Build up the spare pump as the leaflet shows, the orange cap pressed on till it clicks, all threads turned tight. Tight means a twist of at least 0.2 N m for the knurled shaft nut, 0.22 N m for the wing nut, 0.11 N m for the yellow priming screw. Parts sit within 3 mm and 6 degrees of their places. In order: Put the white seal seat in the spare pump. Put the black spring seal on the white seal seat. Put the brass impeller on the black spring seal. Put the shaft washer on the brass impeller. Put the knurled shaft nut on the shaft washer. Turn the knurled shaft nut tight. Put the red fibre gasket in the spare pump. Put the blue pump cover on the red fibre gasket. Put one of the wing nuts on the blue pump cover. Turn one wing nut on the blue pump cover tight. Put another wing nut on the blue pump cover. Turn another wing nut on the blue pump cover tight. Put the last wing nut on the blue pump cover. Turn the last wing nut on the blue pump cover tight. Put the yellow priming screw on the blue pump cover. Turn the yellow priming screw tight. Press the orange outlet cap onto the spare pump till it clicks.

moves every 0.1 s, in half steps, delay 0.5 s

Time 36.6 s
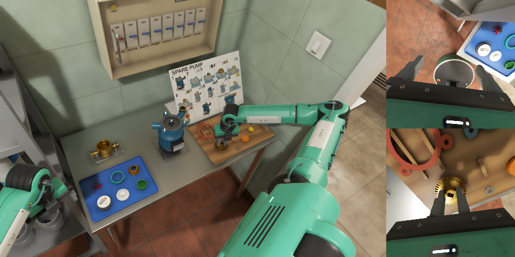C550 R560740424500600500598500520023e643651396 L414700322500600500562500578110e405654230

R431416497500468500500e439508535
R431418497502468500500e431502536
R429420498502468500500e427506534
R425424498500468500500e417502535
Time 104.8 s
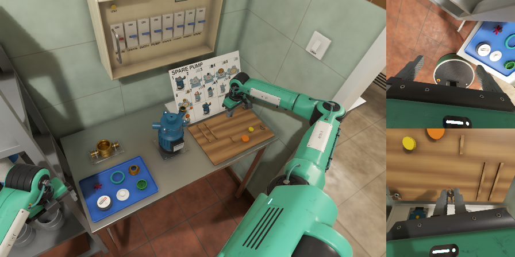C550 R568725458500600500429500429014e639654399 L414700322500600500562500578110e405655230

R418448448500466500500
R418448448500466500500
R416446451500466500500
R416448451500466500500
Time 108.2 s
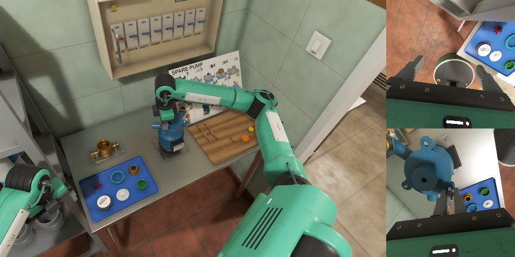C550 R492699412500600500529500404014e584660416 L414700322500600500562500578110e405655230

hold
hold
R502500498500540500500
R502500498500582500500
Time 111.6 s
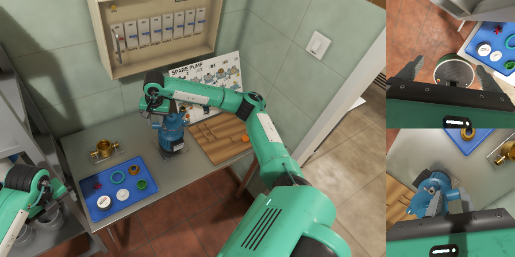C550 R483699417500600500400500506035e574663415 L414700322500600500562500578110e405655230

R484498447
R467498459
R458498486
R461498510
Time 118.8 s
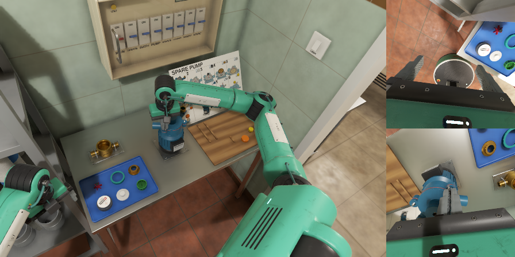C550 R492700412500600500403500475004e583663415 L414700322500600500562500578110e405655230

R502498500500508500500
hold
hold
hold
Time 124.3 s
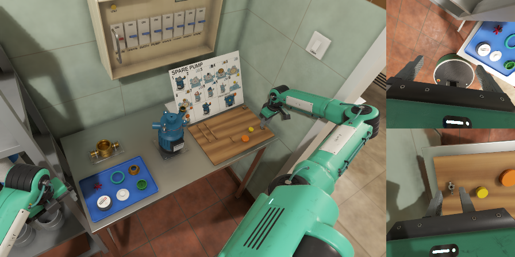C550 R619738458500600500421500439035e657641383 L414700322500600500562500578110e405655230

R500532498
R500520498500500500500
hold
hold
R502498496500500500465
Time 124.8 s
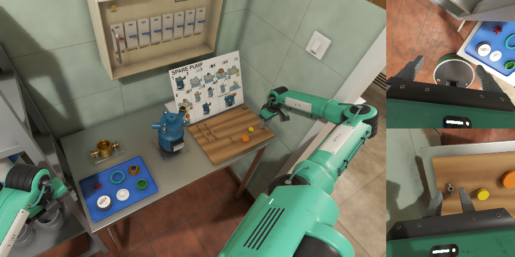C550 R619741458500600500421500439035e656642384 L414700322500600500562500578110e405655230

R500498498
R500498498
hold
hold
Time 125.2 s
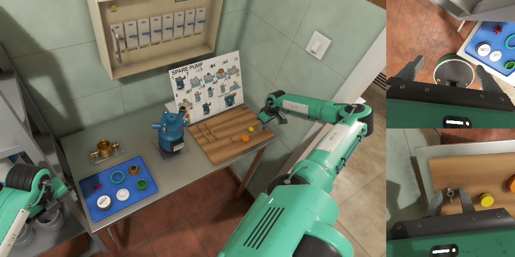C550 R618746458500600500421500439035e655643386 L414700322500600500562500578110e405655230

hold
R496474496
R485450494500494500500
R458442484500466500500
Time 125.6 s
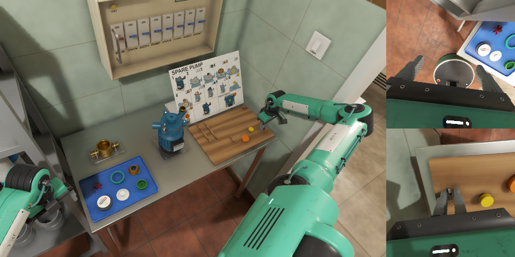C550 R618746458500600500421500439014e654643386 L414700322500600500562500578110e405655230

R429446475500436500500
R410450471500420500500e496510504
R406454472500414500500e491514511
R404456470500414498500e486518518
R404454470500414500500
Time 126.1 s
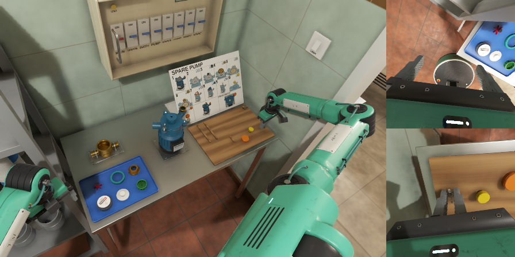C550 R617742458500600500422500438014e656642385 L414700322500600500562500578110e405655230

R404456468500414500500
R404456468500416500500
R402456470500416500500
R402454470500414500500
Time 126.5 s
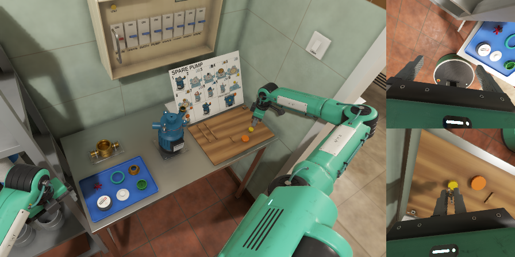C550 R600731452500600500465500406014e656643384 L414701322500600500562500578110e405656230

R404456470500414500500
R404456468500414500500
R404456468500414500500
R404454468500414500500
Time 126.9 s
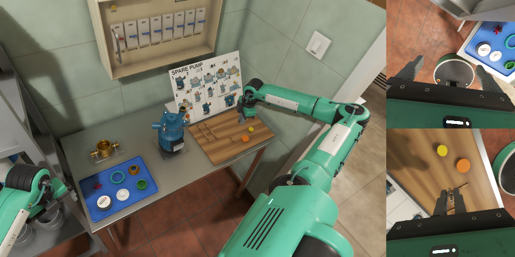C550 R580722446500600500527500404014e651646389 L414700322500600500562500578110e405655230

R404454470500416498500e428522546
R404456470500416498500e420516545
R404456470500414500500
R404456468500414500500
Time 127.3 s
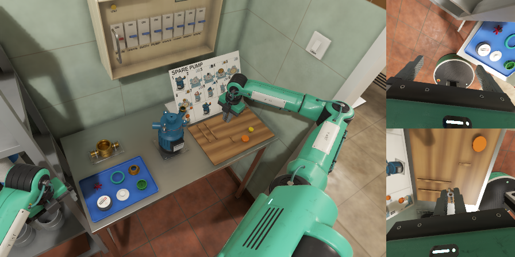C550 R559713440500600500579500439014e643651397 L414700322500600500562500578110e405655230

R404456468500414500500
R406462470500418500500
R427486476500436500500
R450510481500458502500
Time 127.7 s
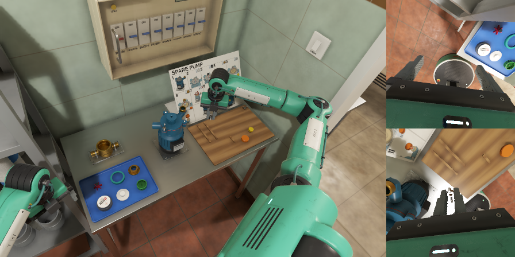C550 R539704434500600500600500497014e628655405 L414700322500600500562500578110e405655230

R477516490500478502500
hold
R502500498
hold
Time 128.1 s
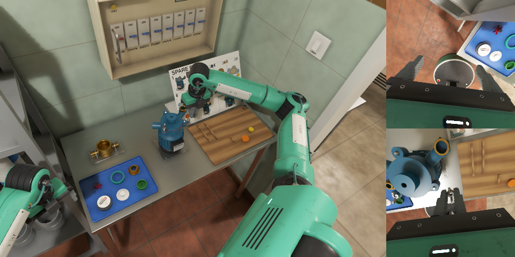C550 R519696427500600500583500556014e609658412 L414700322500600500562500578110e405655230

hold
hold
R500504496
R500510496
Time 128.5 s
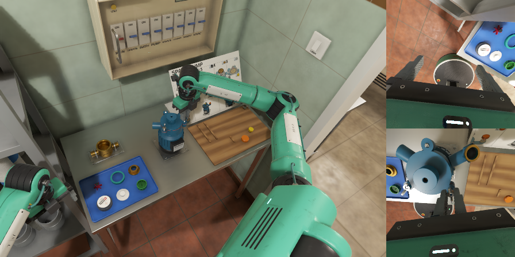C550 R512698425500600500569500572014e604659414 L414700322500600500562500578110e405655230

R500512496
R500510498
R500508498
R502504498
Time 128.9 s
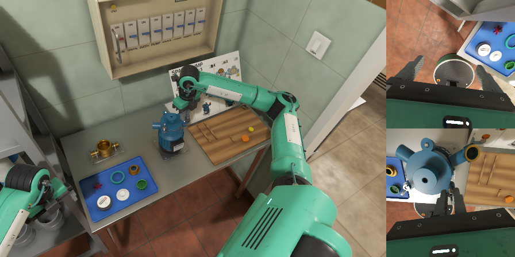C550 R512698425500600500569500572014e604659414 L414700322500600500562500578110e405655230

R500502496
hold
hold
R500502498500544500500
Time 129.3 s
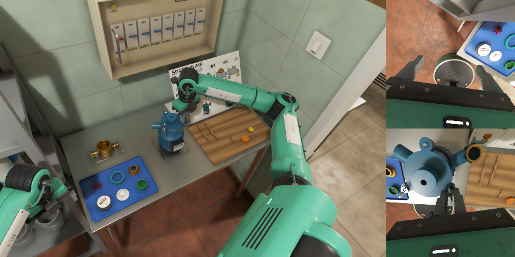C550 R512701425500600500570500572014e604660414 L414700322500600500562500578110e405655230

R502500498500586500500
R502500498500606500500
R502500498500608500500e498500500
R502500496500608500500
R500500496500608500500
R500500496500606500500
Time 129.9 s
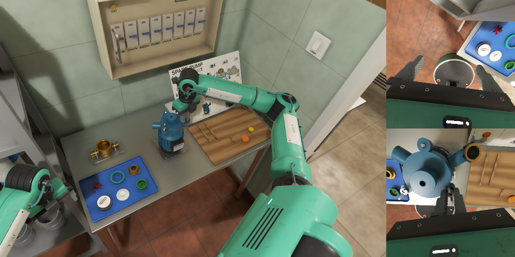C550 R512701425500600500577500564014e604660414 L414700322500600500562500578110e405655230

R500500496500606500500
R500500496498606500500e498502500
R500500496498606502500
R500500496500606500500
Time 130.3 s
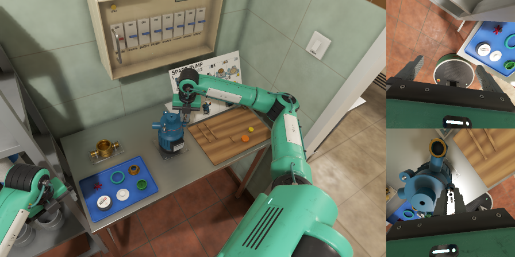C550 R512701425500600500600500491014e604660413 L414700322500600500562500578110e405655230

R500500496500608500500
R500500496500608500500
R500500496500608500500
R500500496500606500500e494496503
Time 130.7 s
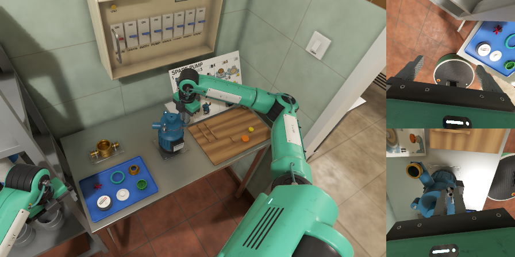C550 R513701425500600500565500424014e604661413 L414700322500600500562500578110e405655230

R498500496500600502500
R498500496500568500500
R500500498500534500510
R500500498500512500508
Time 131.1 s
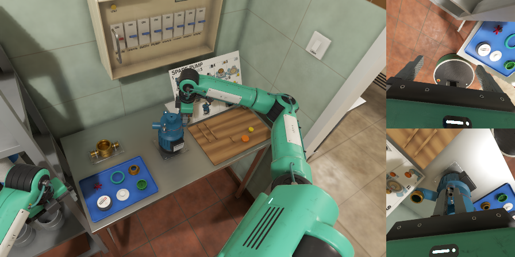C550 R513701425500600500492500400014e604662413 L414700322500600500562500578110e405655230

hold
hold
hold
R504488502
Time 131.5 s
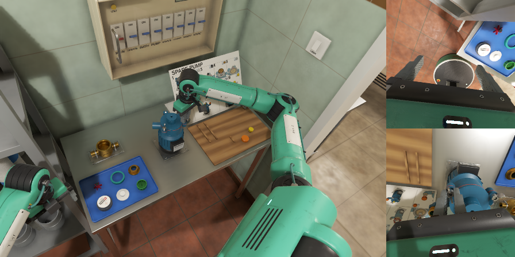C550 R513701425500600500432500427014e604661413 L414700322500600500562500578110e405655230

R507482509500500500514
R497484525
R486492536
R496498539
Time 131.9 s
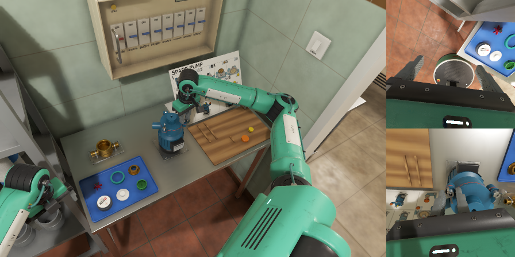C550 R512701425500600500428500431022e604661413 L414700322500600500562500578110e405655230

R518500532
R540498514
R550498493
R547498471
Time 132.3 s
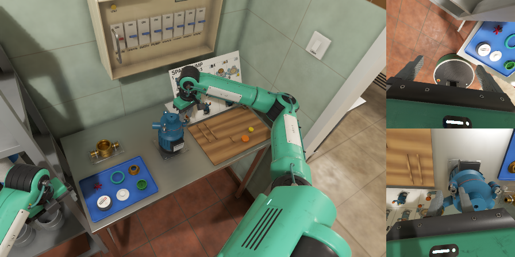C550 R513699428500600500428500431036e603661414 L414700322500600500562500578110e405655230

R536498456
R513498448500500500500
R491498453
R469498469
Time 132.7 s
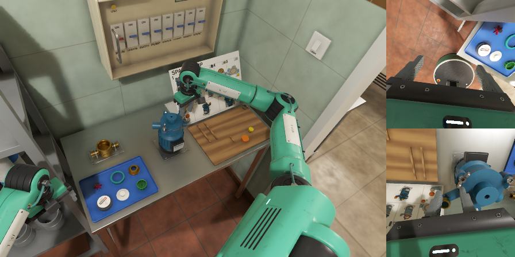C550 R515699434500600500428500431036e605661413 L414701322500600500562500578110e405655230

R455498489
R453498513
R459498531
R476498543
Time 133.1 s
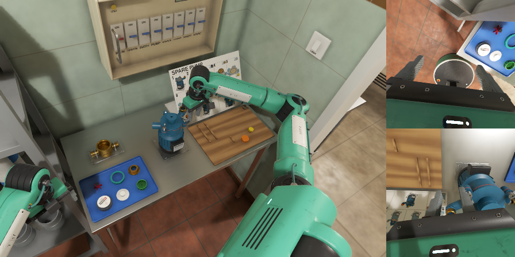C550 R522699427500600500428500431035e613660411 L414700322500600500562500578110e405655230

R499498544
R524496534
R540496516
R549498491
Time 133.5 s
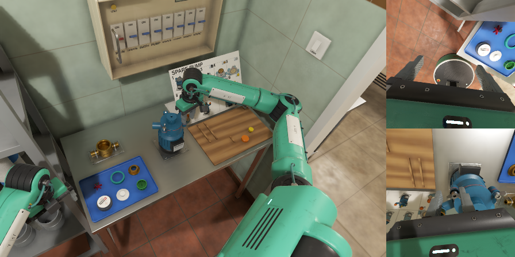C550 R515699425500600500428500431035e605661413 L414700322500600500562500578110e405655230

R547498471
R531498454
R513498448
R487498455
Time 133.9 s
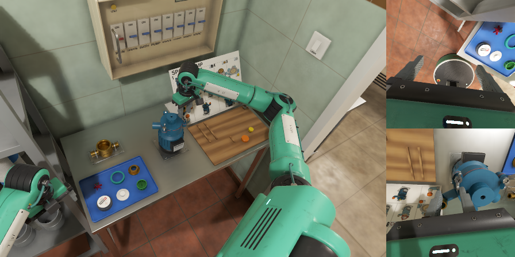C550 R513699433500600500428500431036e603661414 L414701322500600500562500578110e405655230

R467498469
R455498491
R453498515e445500514
R463498534e455496511
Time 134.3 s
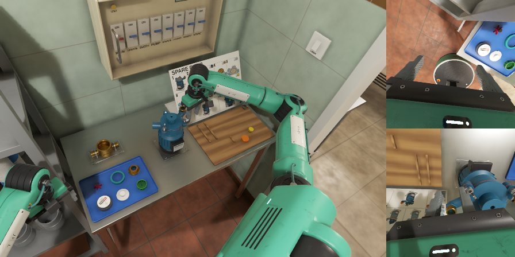C550 R521700430500600500428500431035e612660412 L414700322500600500562500578110e405655230

R479498545e465500508
R502498542
R524498532
R541496512
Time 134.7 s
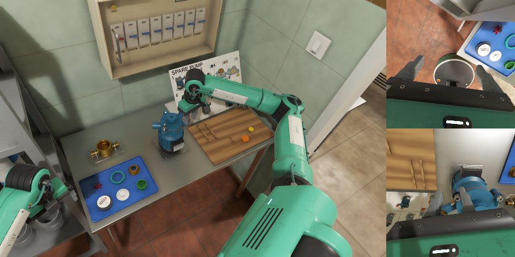C550 R517700424500600500428500431035e608661413 L414700322500600500562500578110e405655230

R551498490
R547498469
R533498454
R509498451
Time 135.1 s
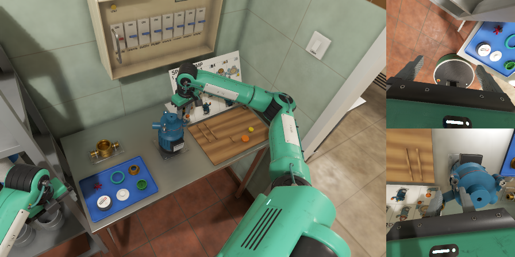C550 R511700432500600499428500431036e602661414 L414701322500600500562500578110e405656230

R485498457
R465498474
R455498491
R453498515
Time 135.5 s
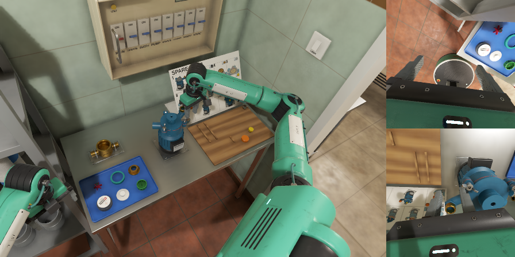C550 R520700432500600500428500431036e610660412 L414700322500600500562500578110e405655230

R461498532
R481498544
R503498544
R527496531
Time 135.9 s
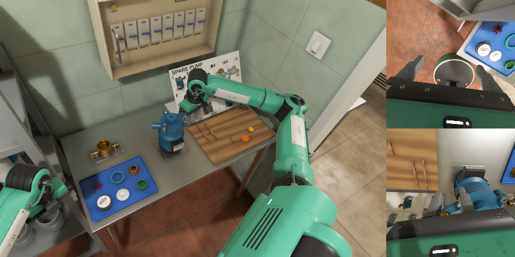C550 R519700424500600500428500431035e610660412 L414700322500600500562500578110e405655230

R543496511
R549498487
R545498469
R524498457
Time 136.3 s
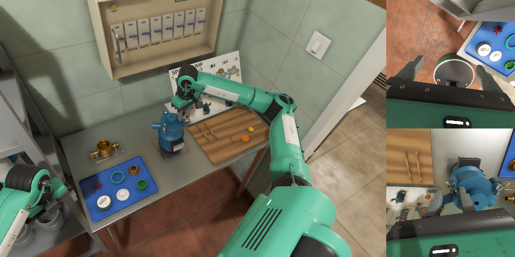C550 R511700430500600500428500431036e602662414 L414701322500600500562500578110e405655230

R511498451
R505490457
R502480466496494496491
R477478470
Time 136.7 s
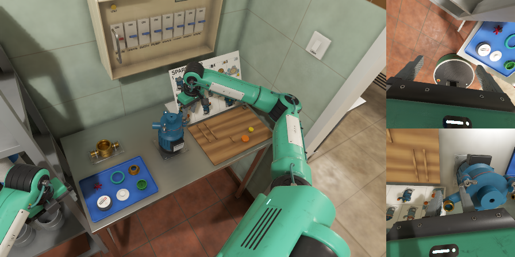C550 R518700433500600500428500431036e608661413 L414700322500600500562500578110e405655230

R451484479
R453498493
R472502499
R490500499
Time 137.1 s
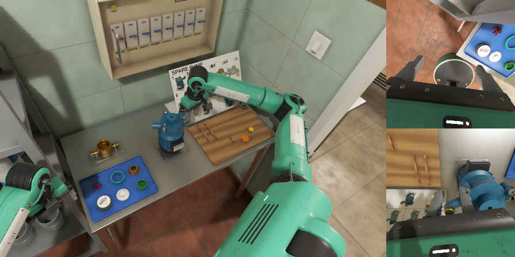C550 R520700429499600502426501433034e612660412 L414701323500600500562500578110e405655230

hold
hold
hold
hold
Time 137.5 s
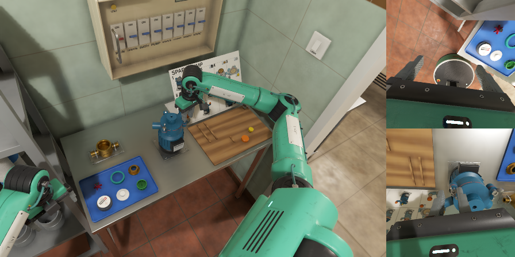C550 R514697425500600500428500431025e605661413 L414700321500600500562500578110e405655229

hold
R502506498
R502514496
R502512496
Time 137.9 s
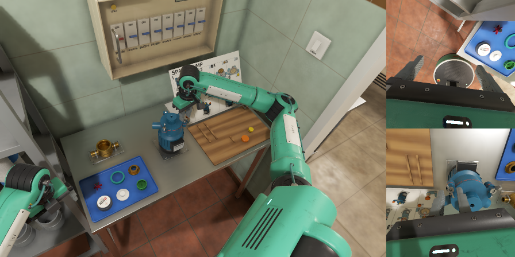C550 R512697425500600500428500431025e603661414 L414700322500600500562500578110e405655230

R500506498
hold
hold
R500498496500500500474
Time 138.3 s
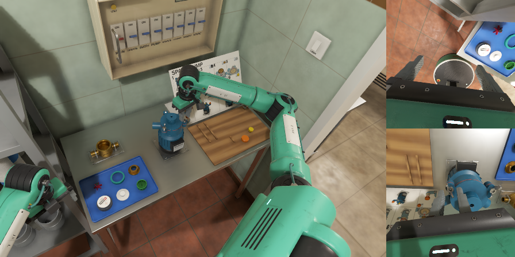C550 R512698425500600500428500431025e603661414 L414700322500600500562500578110e405655230

Re498496500
hold
hold
R500498496500508500500
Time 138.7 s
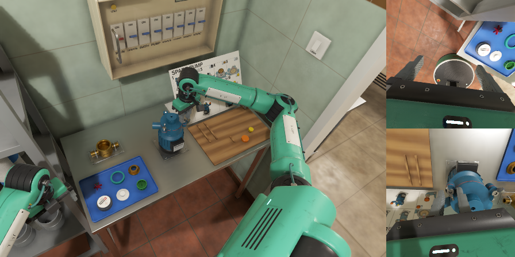C550 R512700425500600500428500431025e603662414 L414700322500600500562500578110e405655230

R500498496500540500500
R500498496500576500500
R500498496500596500500
R500498496500600502500
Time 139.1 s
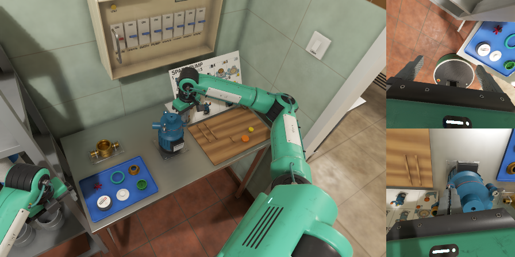C550 R512700425500600500428500430003e604661413 L414700322500600500562500578110e405655230

R500498496500602502500
R500498496500598500500
R500498496500578500500e492496503
R500498496500554500500
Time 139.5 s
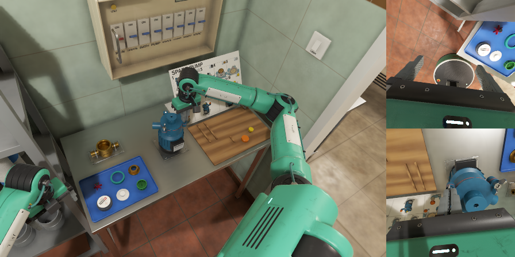C550 R512700425500600500412500452003e603662413 L414700322500600500562500578110e405655230

R500498498500532502500
hold
hold
R500498498500506500514
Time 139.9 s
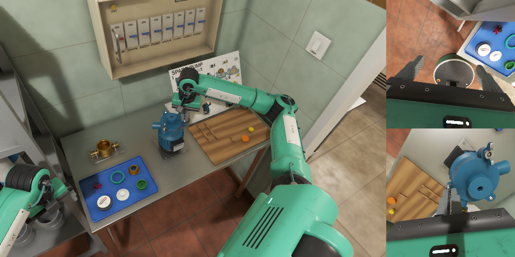C550 R512700425500600500402500519005e603663413 L414700322500600500562500578110e405655230

hold
R500498498500504500500
hold
R502492496
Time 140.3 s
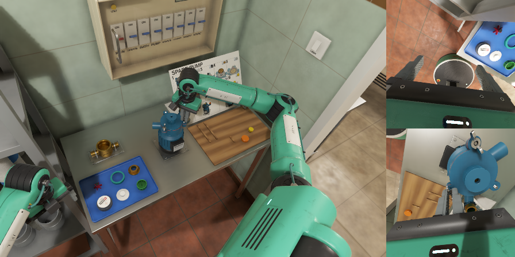C550 R512700425500600500409500541008e604662413 L414700322500600500562500578110e405655230

R504474498
R508456503500498500509
R530458521500486500500
R554476538500470500500
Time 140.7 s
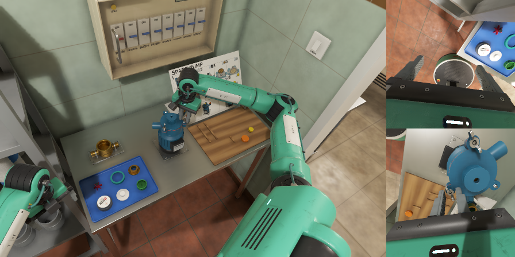C550 R512700425500600500410500543022e604662413 L414700322500600500562500578110e405655230

R574502552500454500500
R583522560500444500500
R585534561500440500500
R583536560502440500500
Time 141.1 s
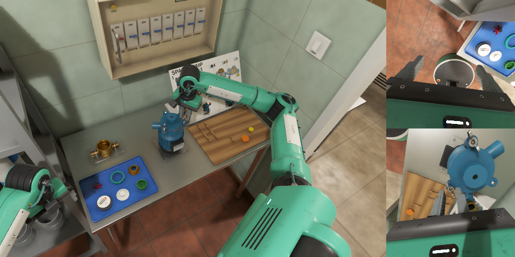C550 R513696425500600500409500542030e604661414 L414700322500600500562500578110e405655230

R581540558502438500500
R581540558502438500500
R581540560502440500500
R581540560502440500500
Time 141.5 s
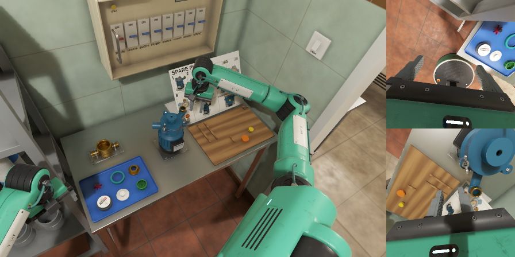C550 R527695436500600500401500513031e615659411 L414700322500600500562500578110e405655230

R581540558502438500500
R581538558502438500500
R583540558502438500500
R581540558502440500500
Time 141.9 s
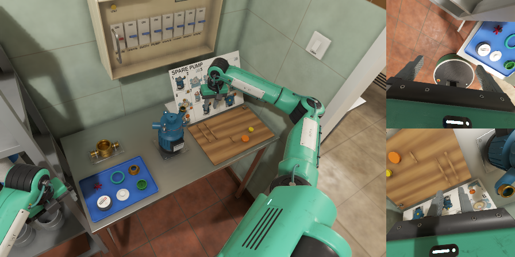C550 R543704450500600500405500469031e626657406 L414700322500600500562500578110e405655230

R581540560502440500500
R581538560502438500500
R581538558502438500500
R581540558502438498500e481510510
